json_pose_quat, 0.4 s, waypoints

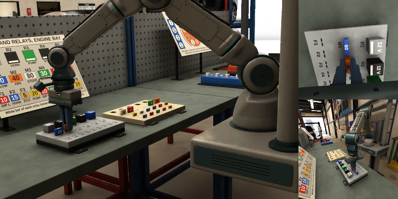R 577 303 912, 0 0 -100, 100 -2 0, 8. Base. Camera -342 1062 1247, 59 -78 -22, -80 -60 -4
{"arm": {"position": [0.577, 0.303, 0.912], "rotation": [0.001, -0.713, -0.701, 0.002], "gripper": 0.008}, "base": [0.000, 0.000, 0.000]}

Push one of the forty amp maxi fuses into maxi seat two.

{"arm": {"position": [0.577, 0.303, 0.902], "rotation": [0.002, -0.713, -0.701, 0.003], "gripper": 0.005}}
